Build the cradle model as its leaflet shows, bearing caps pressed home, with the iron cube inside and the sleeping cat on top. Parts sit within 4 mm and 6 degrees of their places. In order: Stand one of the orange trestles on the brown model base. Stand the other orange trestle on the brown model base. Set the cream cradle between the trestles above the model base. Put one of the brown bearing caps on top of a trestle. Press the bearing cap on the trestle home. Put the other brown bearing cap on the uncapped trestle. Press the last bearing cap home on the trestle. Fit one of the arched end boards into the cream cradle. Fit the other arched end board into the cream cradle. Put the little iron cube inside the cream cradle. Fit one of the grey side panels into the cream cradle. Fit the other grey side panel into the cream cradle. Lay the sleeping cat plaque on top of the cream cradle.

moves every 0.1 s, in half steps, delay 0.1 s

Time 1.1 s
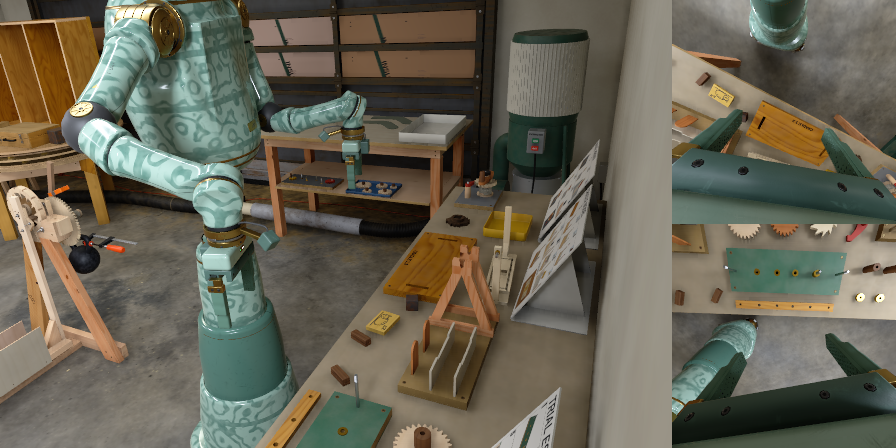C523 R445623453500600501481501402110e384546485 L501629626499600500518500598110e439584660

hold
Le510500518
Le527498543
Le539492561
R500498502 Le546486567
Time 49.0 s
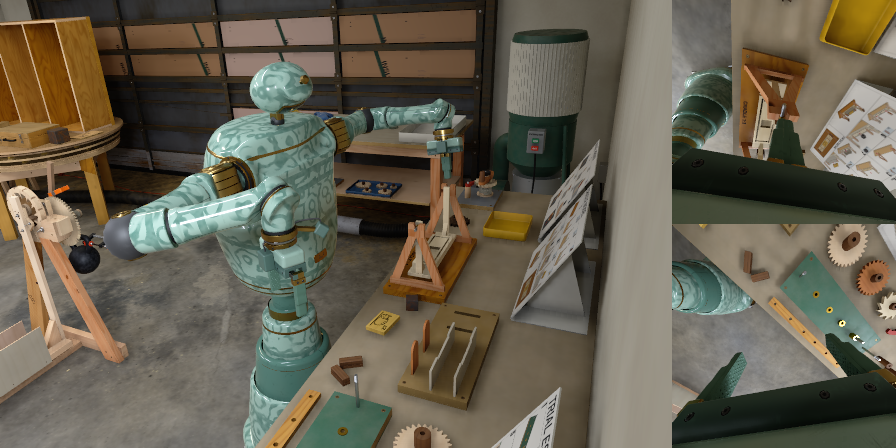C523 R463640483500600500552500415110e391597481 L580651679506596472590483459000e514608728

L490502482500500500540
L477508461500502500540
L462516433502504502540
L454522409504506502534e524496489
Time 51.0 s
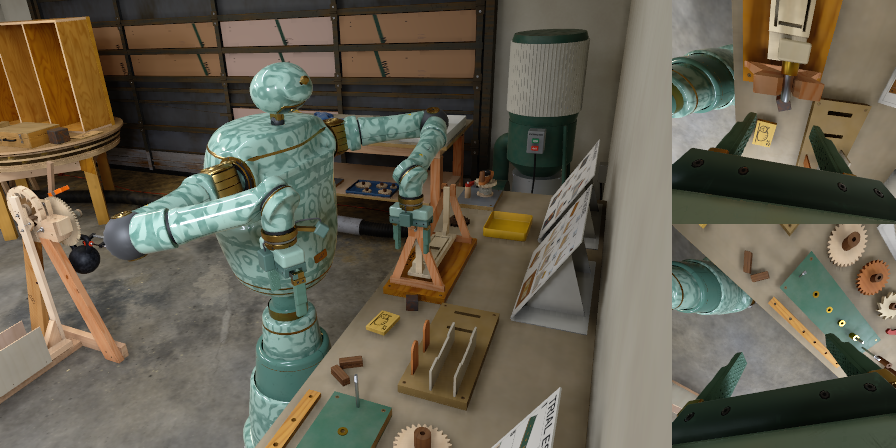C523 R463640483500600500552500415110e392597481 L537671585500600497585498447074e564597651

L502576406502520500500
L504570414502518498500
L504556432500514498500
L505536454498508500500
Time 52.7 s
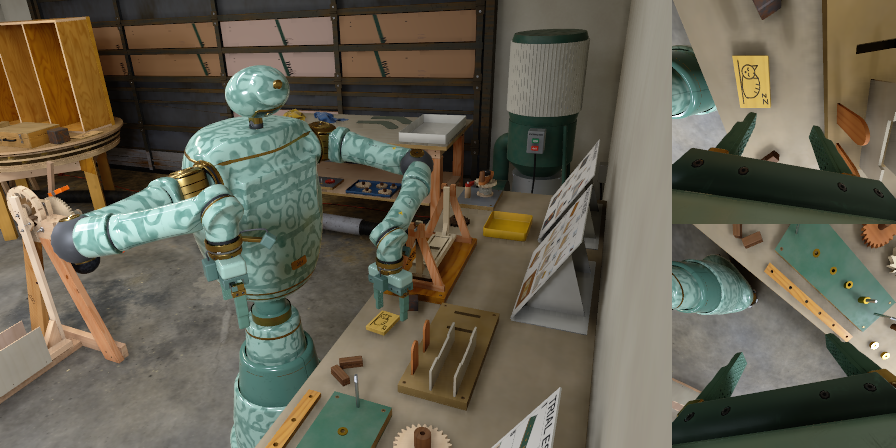C523 R434640475500600500542500409110e362597482 L516692542499600500566501425074e543614605

B478467460
B480470464
B483474469
B487481476
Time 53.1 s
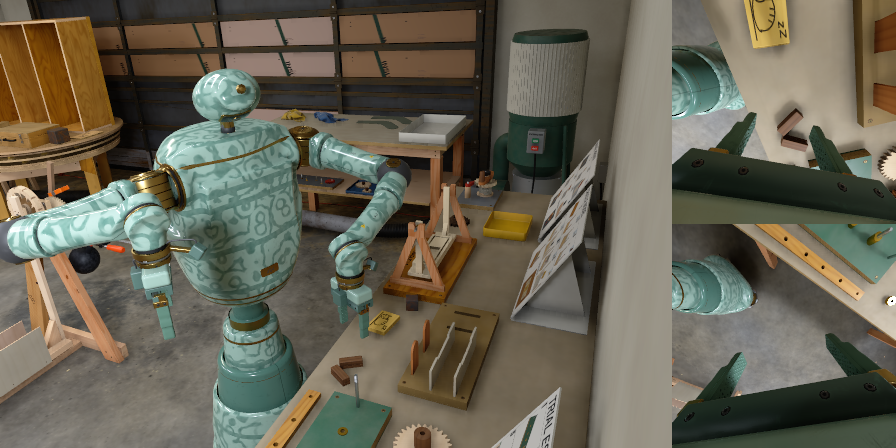C523 R402640471500600500531500405110e332597486 L491692528500600500557501418074e526613588

B492487484
B496494493
hold
hold
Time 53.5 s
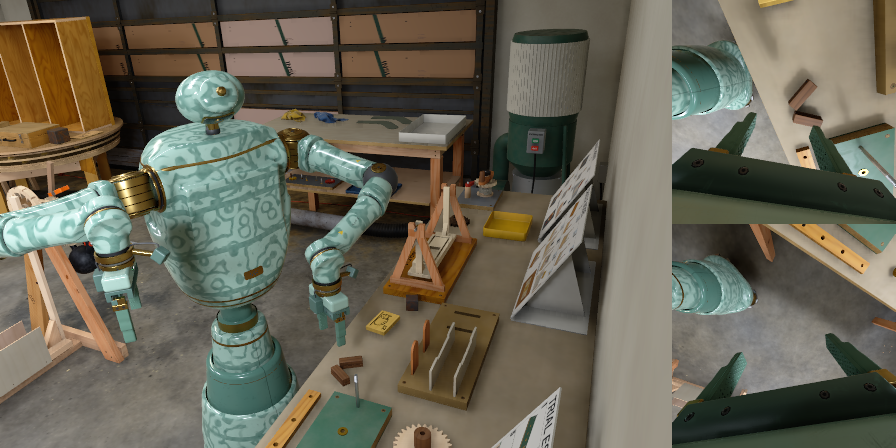C523 R388640471501600500526500403110e319597489 L480692523500600500552500415074e518613580

hold
hold
hold
hold
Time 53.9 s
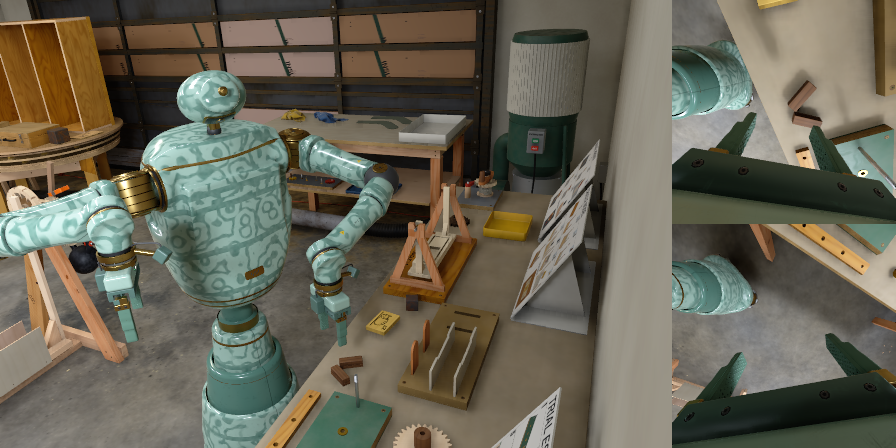C523 R389640471500600500526500404110e320597489 L481692523500600500553500415074e518613581

hold
L504506486
L505516470
L509524454
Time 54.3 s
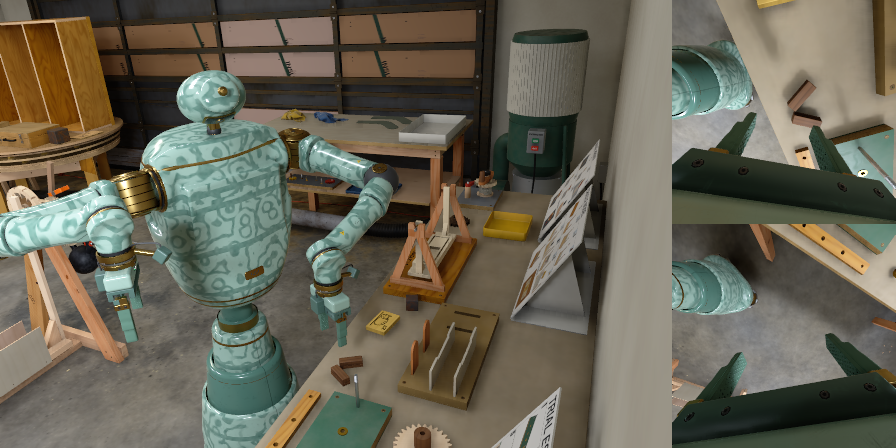C523 R389640471500600500526500404110e320597489 L481693522500600500553501415074e518614580

L513528446
L511524452498500498500
L509518462
L504510480
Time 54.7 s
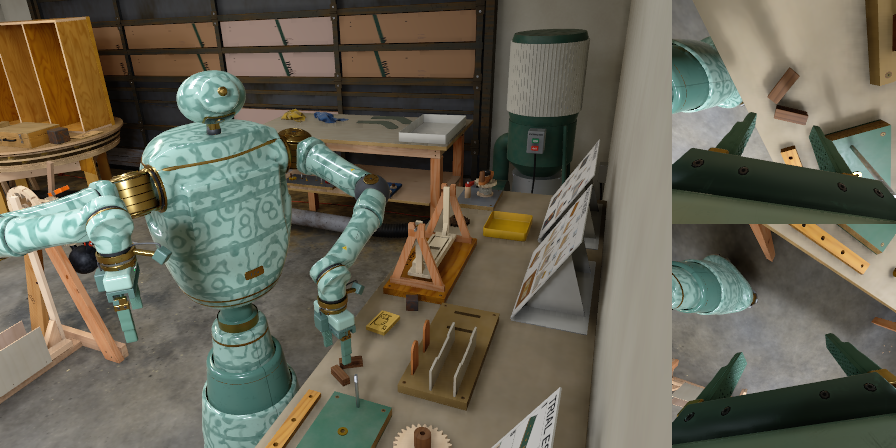C523 R389640471500600500526500403110e319597489 L483698512500600501553501415074e511619574

hold
hold
hold
L502522502500502500500
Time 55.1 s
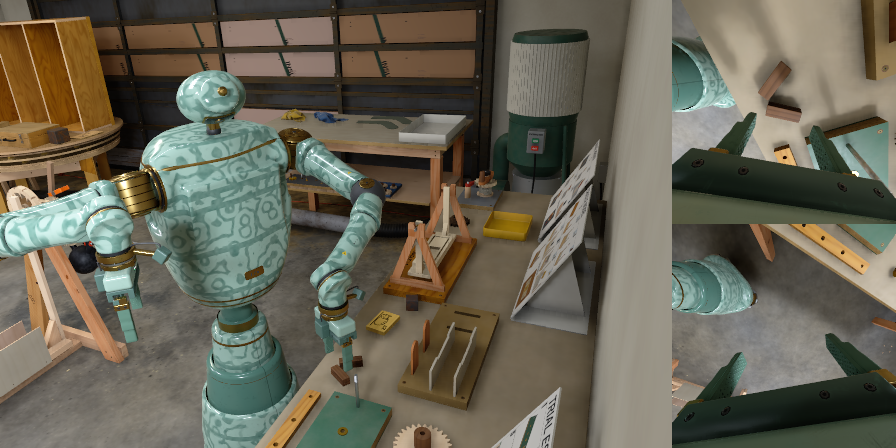C523 R389640471500600500526500404110e320597489 L484700510500600500553500415074e509620573

L502546502
L500558504
L500552502
L500534500
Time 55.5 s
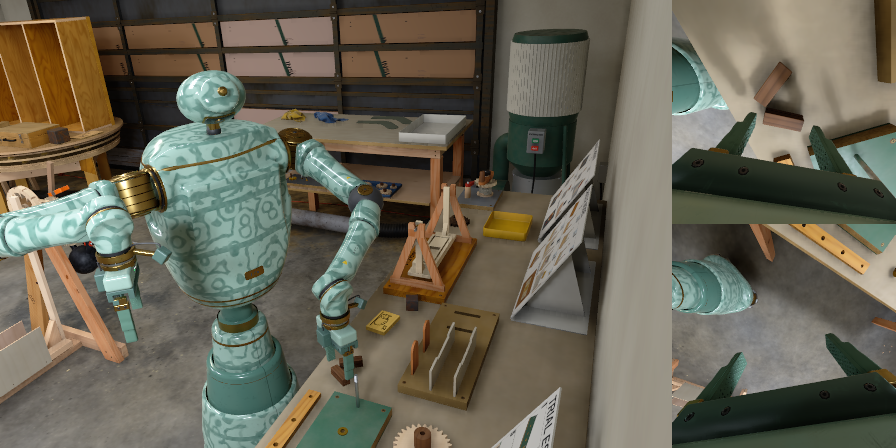C523 R389640471500600500526500404110e319597489 L484708510500600500552500414074e507625573

L500514500498502500460
L500504500498500500460
L500500502500500500460
L500500502500500500490
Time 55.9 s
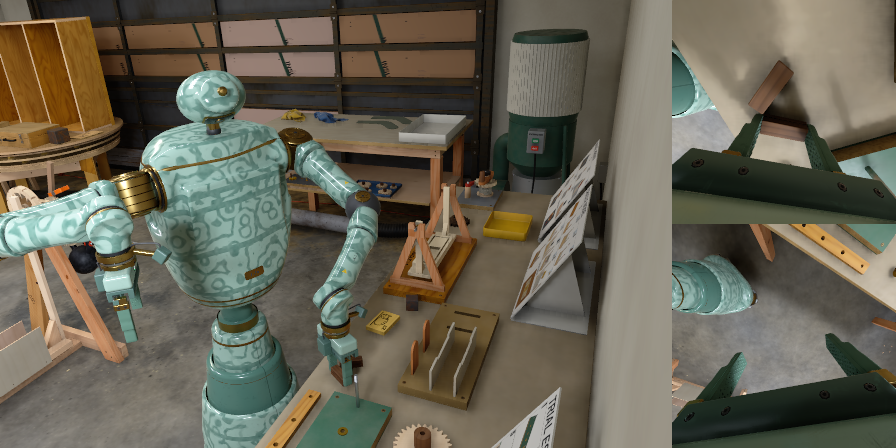C523 R389640471500600500526500404110e319597489 L484712510500600500551500414057e505629573

L500500500500500500490
L500500500500500500490
L500496500
L500480500
L502462504
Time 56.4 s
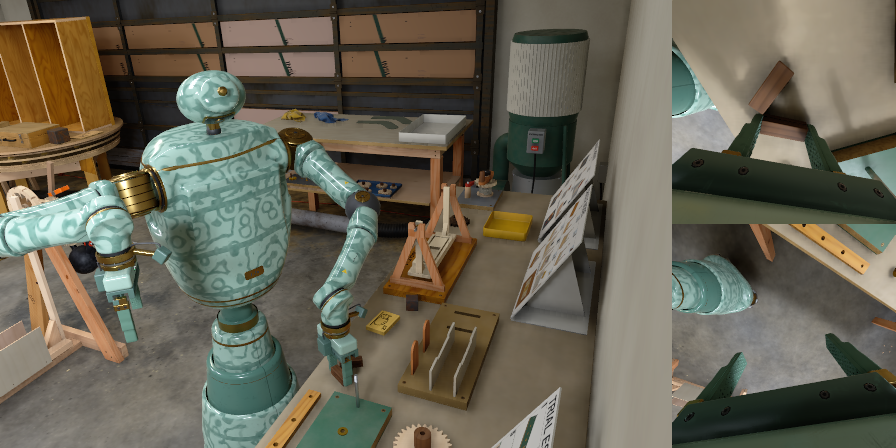C523 R389640471500600500526500404110e319597489 L484712510500600500551500414057e505628573

L508452516498496500500
L519448532498494502500
L535446555496488502500e565454550
L548442575496484504500
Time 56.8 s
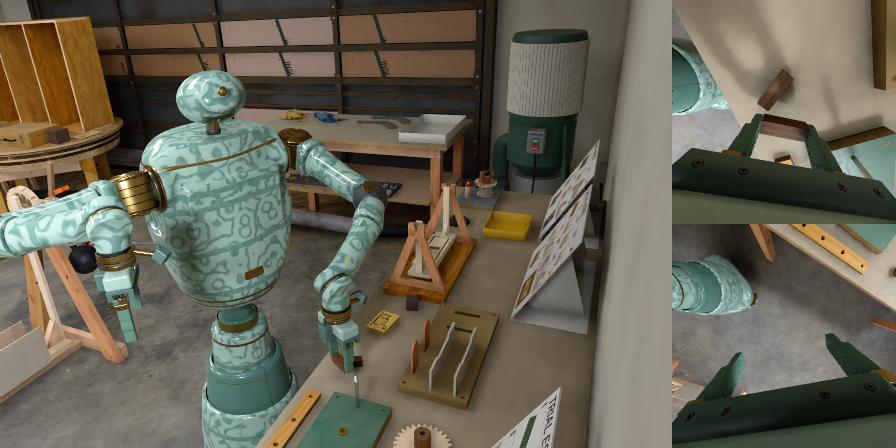C523 R389640471500600500526500404110e319597489 L486703513500600498553499415057e512623577

L552440587494484504500
L554440591494484504500
L554440591494484502500
L556440593492484502500
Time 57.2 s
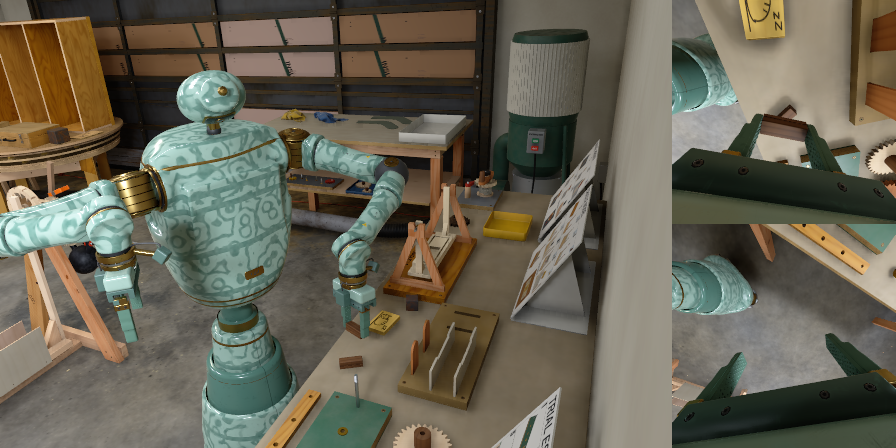C523 R389640471500600500526500404110e319597489 L497691530499600493563496422057e528613595

L556440593492484502500
L556440593492482502500
L554440591492484502500
L556440593490484502500
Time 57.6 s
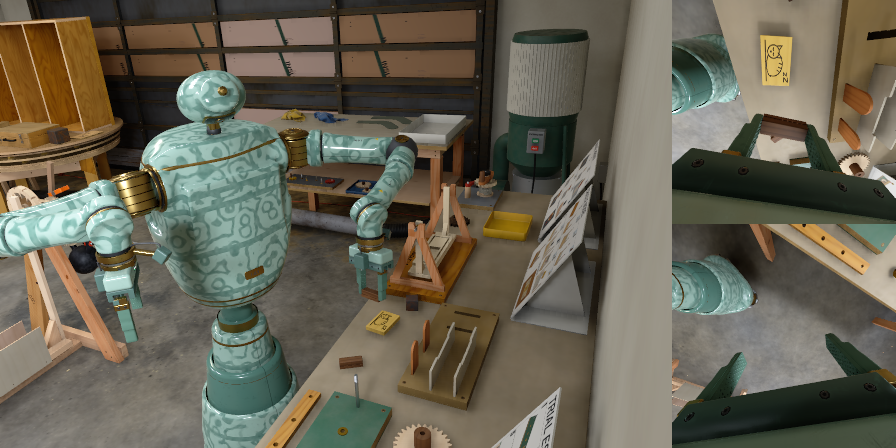C523 R389640471500600500526500404110e319597489 L509678549499599486572491431057e536605621

L556442593490484502500
L558440593492484500500
L558442593492484500500
L560444595492484500500
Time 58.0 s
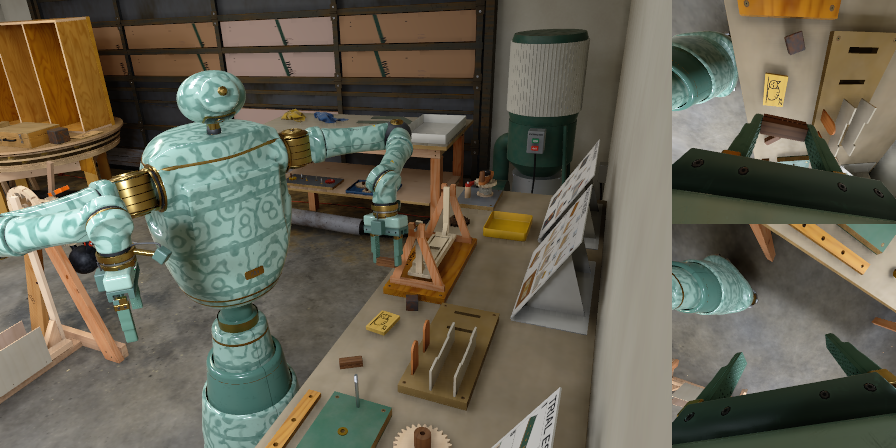C523 R389640471500600500526500404110e319597489 L520665568500598479579487440057e534601650

L560448597492484500500
L560452597494484500500
L560462593496484500500
L558472583496486498500
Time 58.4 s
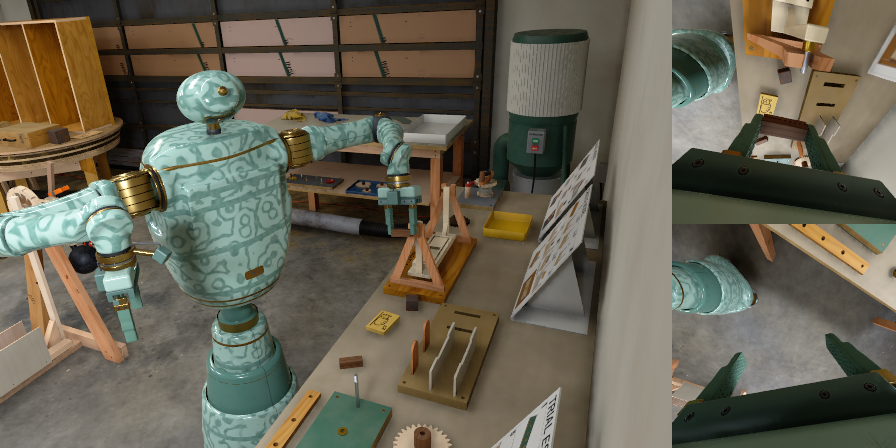C523 R389640471500600500526500404110e319597489 L533654588503596473586484451057e523602675

L548484567498488498500
L533496547500492500500e475510527
L517502524e488508512
L506500508500498500500e496504504
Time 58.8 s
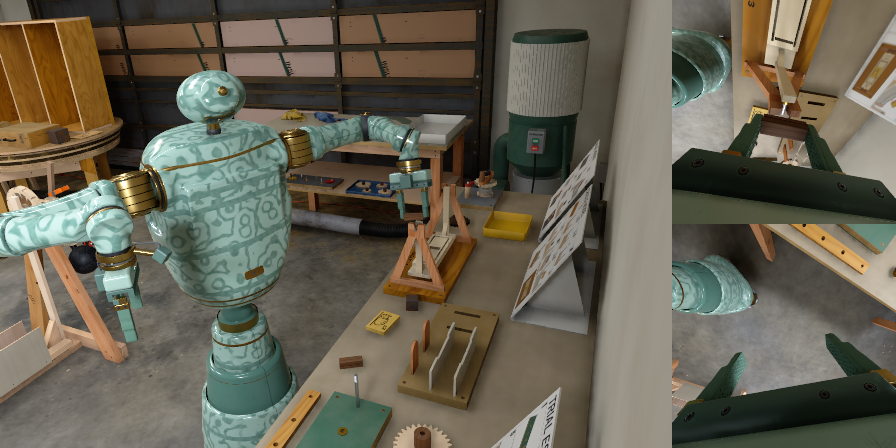C523 R389640471500600500526500403110e319598489 L543650602505596471589483459057e514603685

Le500500500
hold
L500502500
L500508502502500500500
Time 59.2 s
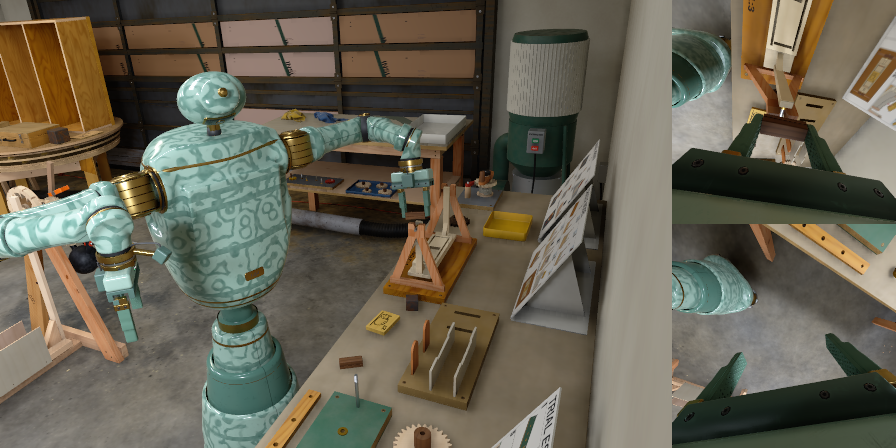C523 R389640471500600500526500404110e320598489 L543651603506596471590483460057e513604686

L500514502
L500512502
L500508500
hold
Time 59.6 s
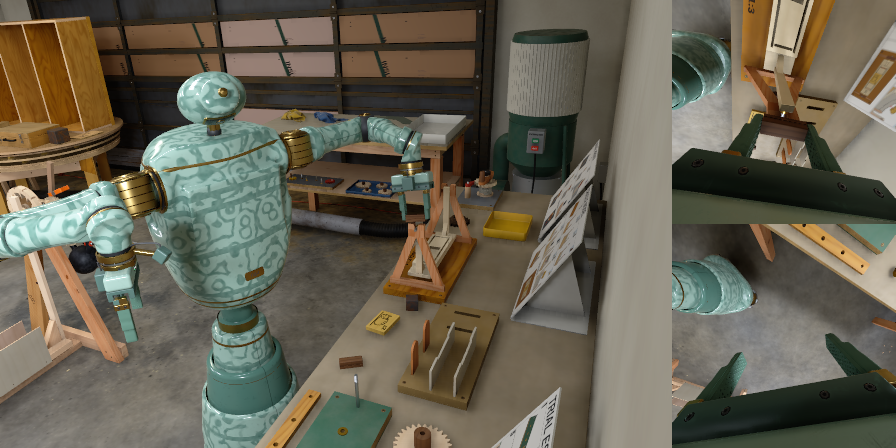C523 R389640471500600500526500404110e320598489 L544653603506596472590483459057e514604686

hold
L498498498
L496498494
hold
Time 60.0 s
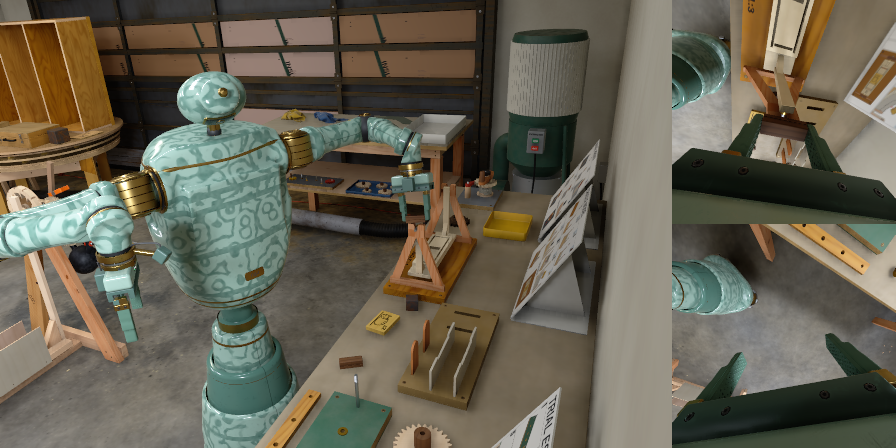C523 R389640471500600500526500404110e320598489 L543653603506596472590483459057e514604685

L498502498500502500500
L500504500
L500504500502500500500
L500506500516498502500
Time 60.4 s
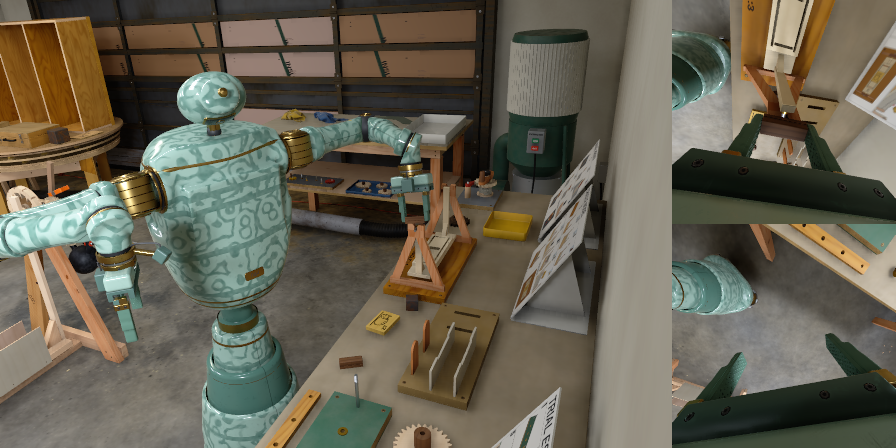C523 R389640471500600500526500404110e320598489 L543654602505596472589483459057e514604685

L500508500530500505500
L502512500538502507500
L504512500538502507500
L502514500524500505500
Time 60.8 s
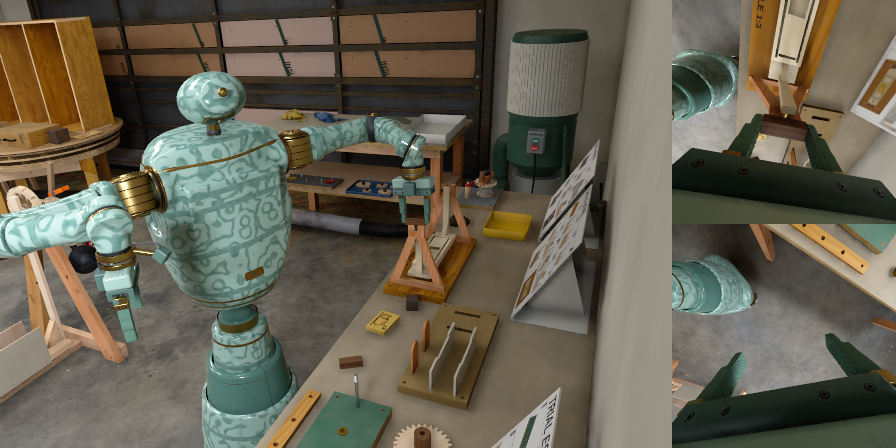C523 R389640471500600500526500404110e320598489 L543655602503599490590493456057e521602677

hold
L502514502502500504500
hold
hold
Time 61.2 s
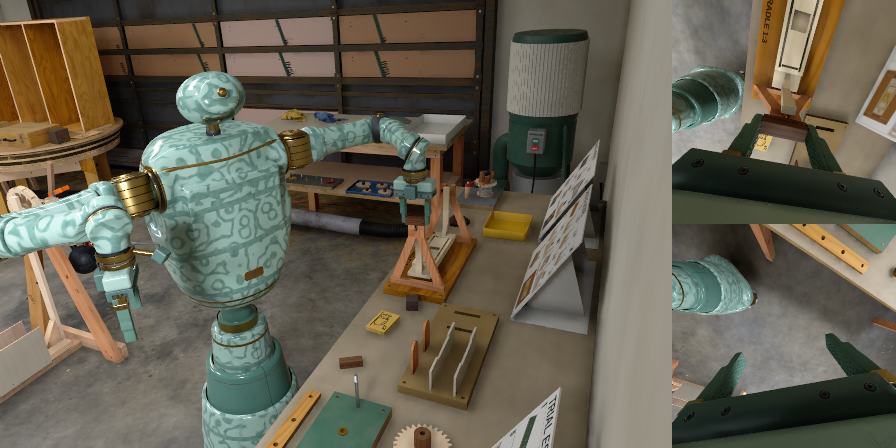C523 R388640471500600500526500404110e320598489 L543655602502600500590498456057e524602672

L502502500500500502500
L502492502496500502500
L502486502488500500500
L500486502484500496500
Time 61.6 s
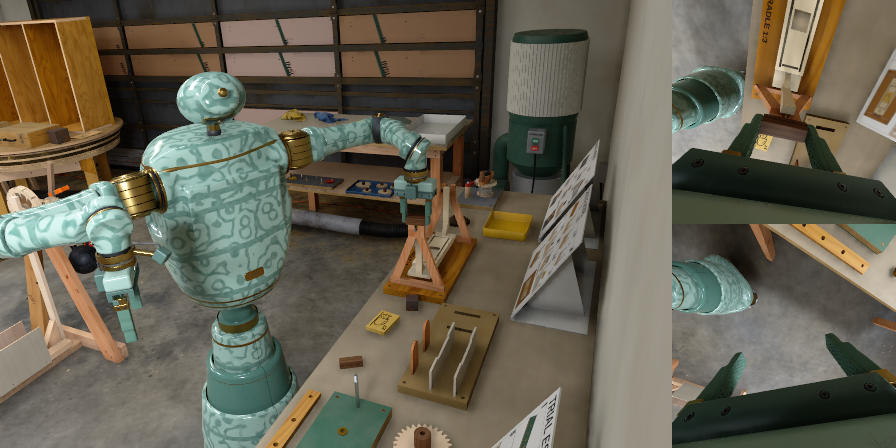C523 R389640471500600500526500403110e320598489 L544655602501600499590499456057e524602673

L498488502482500494500
L500490502482500496500
L500492502480500496500
L500492502480500496500
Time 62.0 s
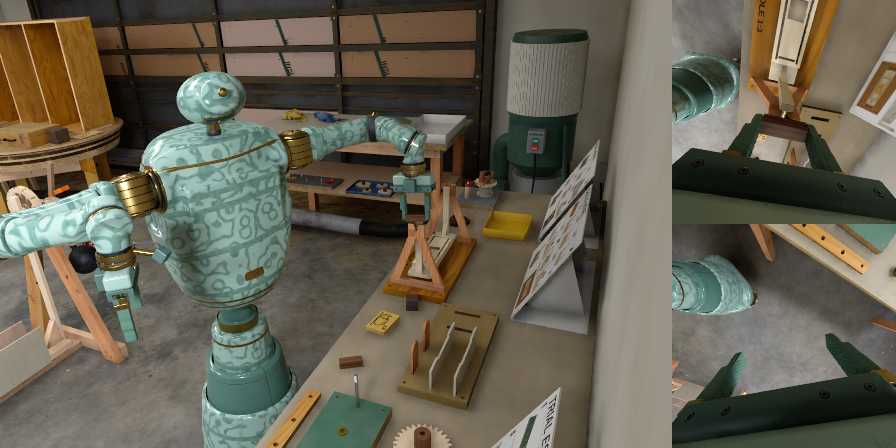C523 R389640471500600500526500404110e320598489 L543652603503599487590491457057e520602679

L500490504482500496500
L500492504484500496500
L500496502
hold
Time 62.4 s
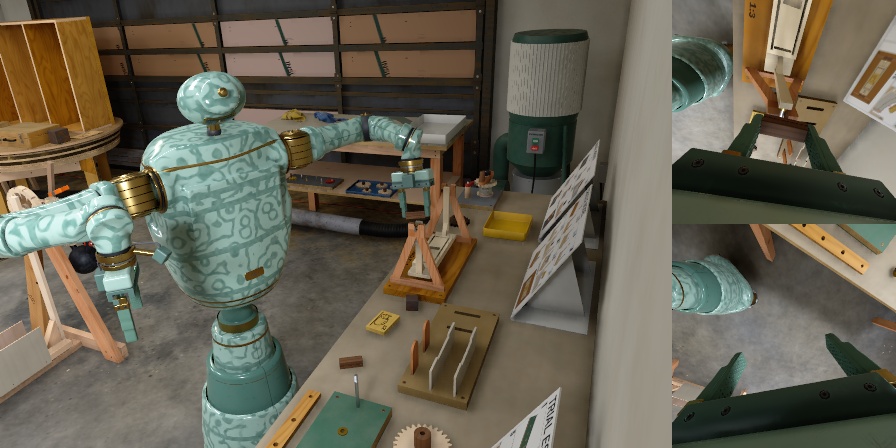C523 R389640471500600500526500404110e320598489 L544650603506596474589483458057e514603685

hold
L500508500500500502500
L500518500498500504500
L500518500
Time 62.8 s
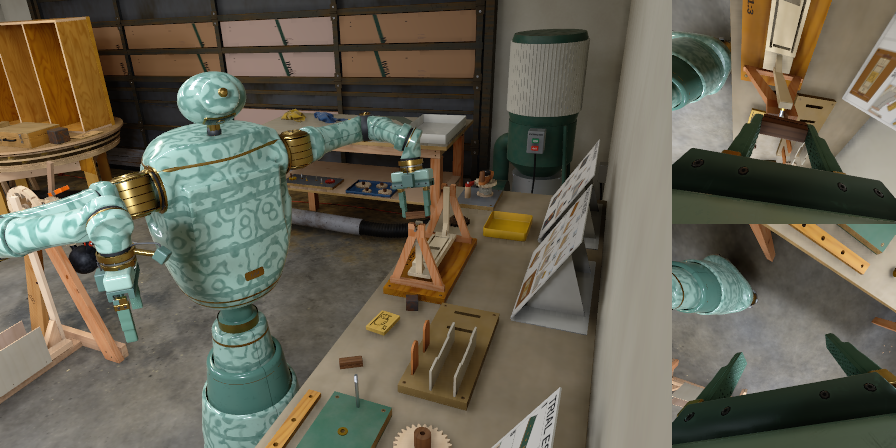C523 R389640471500600500526500404110e320598489 L544651603506596473589483459057e514603685

hold
L498502500
hold
L498500496
